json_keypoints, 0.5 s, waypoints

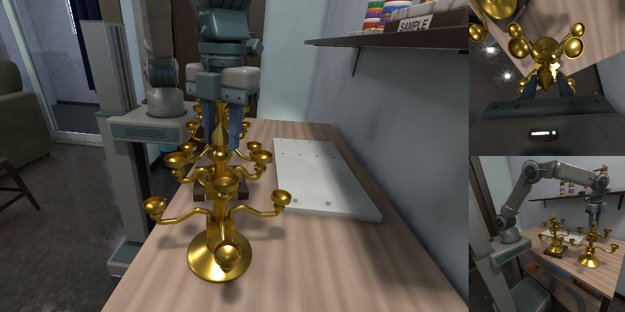R 379 -523 286, 0 0 -100, 90 -43 0, 40. Base. Camera 439 -885 439, -9 89 -45, 99 12 3
{"arm": {"points": [378.5, -523.6, 405.8, 351.4, -510.2, 285.8, 405.6, -535.9, 285.7]}, "base": [0.0, 0.0, 0.000]}

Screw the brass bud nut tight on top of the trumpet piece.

{"arm": {"points": [377.7, -523.5, 405.6, 368.8, -518.3, 285.7, 386.5, -527.5, 285.6]}}
